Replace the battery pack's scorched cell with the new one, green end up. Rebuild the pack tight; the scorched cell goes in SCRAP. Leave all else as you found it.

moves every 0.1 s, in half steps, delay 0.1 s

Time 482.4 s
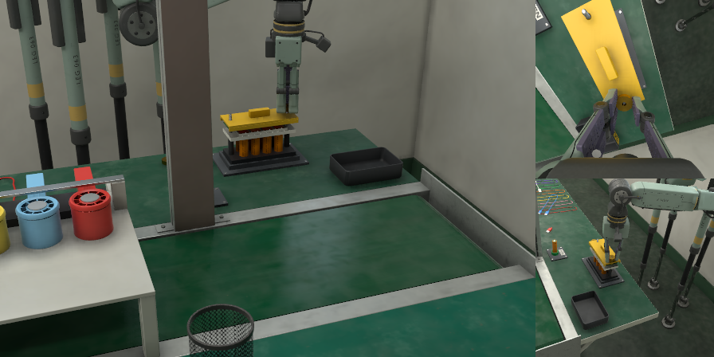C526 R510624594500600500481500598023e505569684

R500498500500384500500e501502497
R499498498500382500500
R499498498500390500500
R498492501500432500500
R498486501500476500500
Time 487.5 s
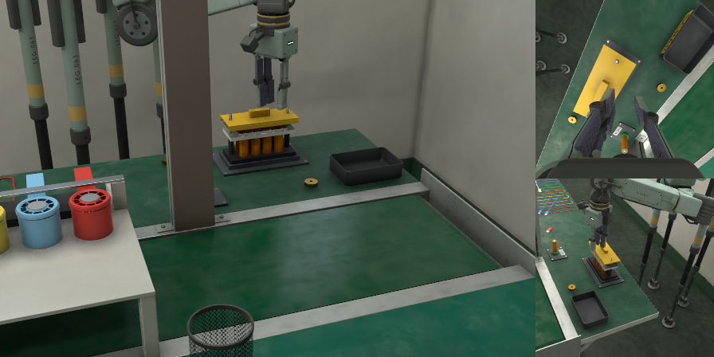C526 R501616582501600500569499428031e507575670

R477512527502554503500e501498523
R492516510502518503500
R498514501
hold
hold
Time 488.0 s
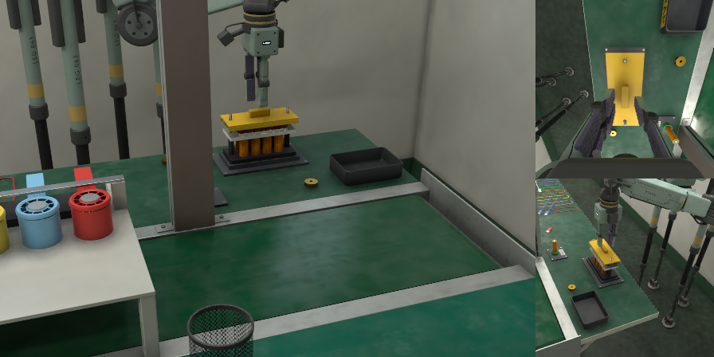C526 R495618589500600500532500405031e507575676

hold
R499514498
R499528498
R499532498
R500524500
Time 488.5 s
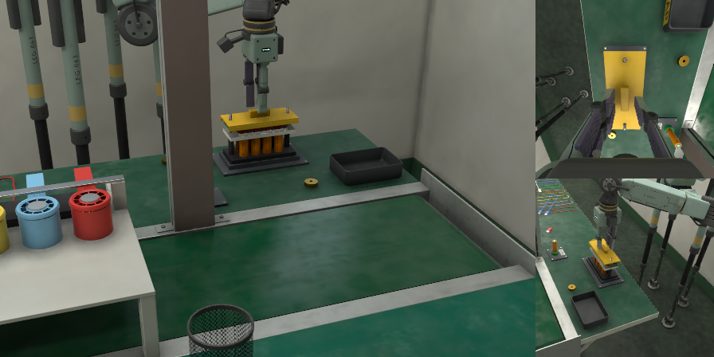C526 R495622588500600500533500405031e508577676

R501512502
R500504500
hold
R500500500499500498477
hold
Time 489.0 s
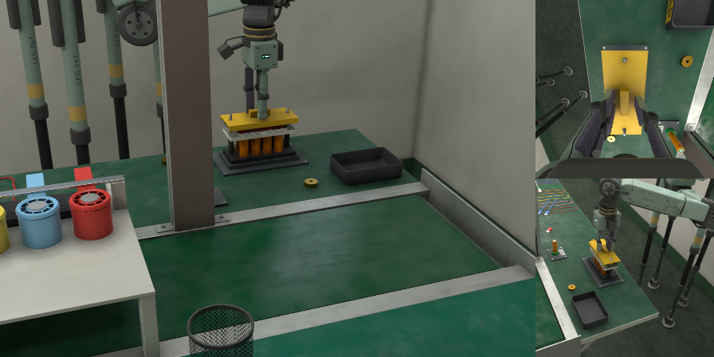C526 R495624588500600500533500405031e508578676

R500500500500500500500
hold
hold
hold
hold
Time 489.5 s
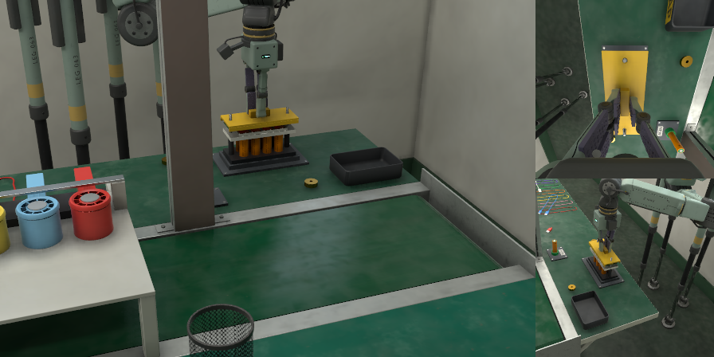C526 R495624588500600500533500405014e508578677

hold
hold
hold
R500482500
R500460500
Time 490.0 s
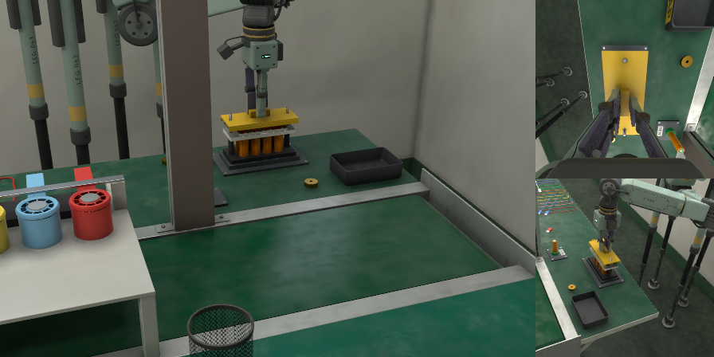C526 R495623588500600500533500406013e508577677

R503438501
R508426502
R529428505
R553442508
R579474511
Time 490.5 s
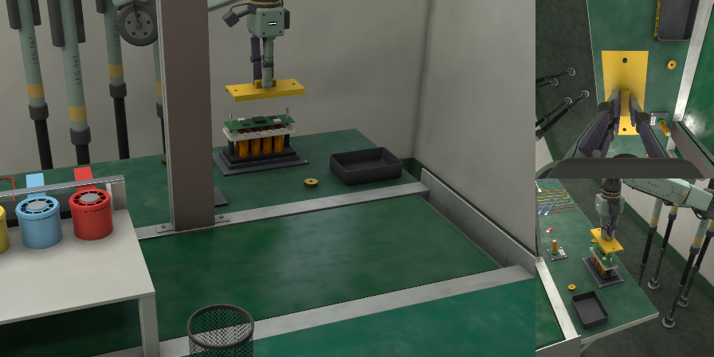C526 R501606589500600500533500405013e506570676

R600502514
R602524514
R602536514
R595550514
R587564512
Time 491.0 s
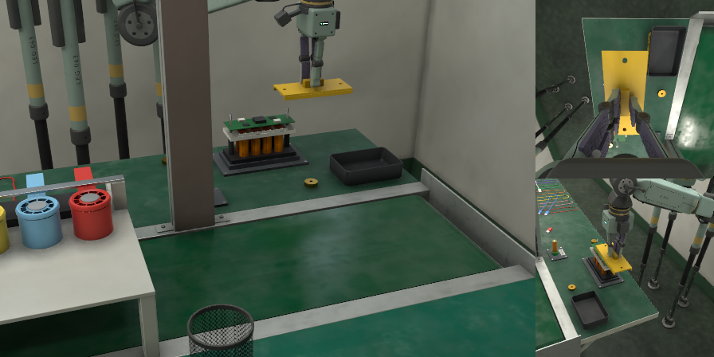C526 R526610593499600500533500405013e507574677

R570580509
R558594508
R539598505
R527600504
R513584501
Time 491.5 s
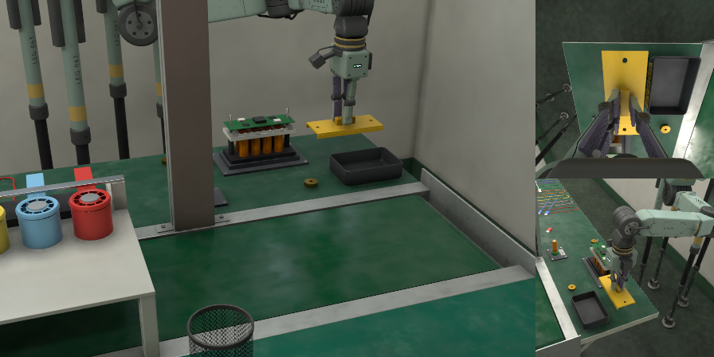C526 R542637595500600500533500405013e510588679

R503560501
R500540500
R500524500
R500510500
R500502500
